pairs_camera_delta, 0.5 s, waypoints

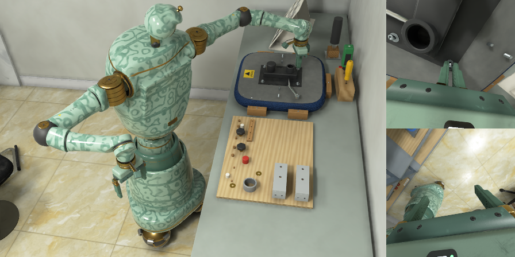R -232 215 1682, 5 75 66, -68 51 -52, 110. L 535 -326 2257, 7 75 66, -7 -66 75, 10. Base. Camera 1367, -6 -75 -66

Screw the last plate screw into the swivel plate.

R: position x=+0 y=+0 z=+0 | L: position x=+1 y=+2 z=-1 rotation rx=+0.0 ry=-0.1 rz=+0.1 grip=-2 | base forward=+0 left=+0 turn_left=+0.0
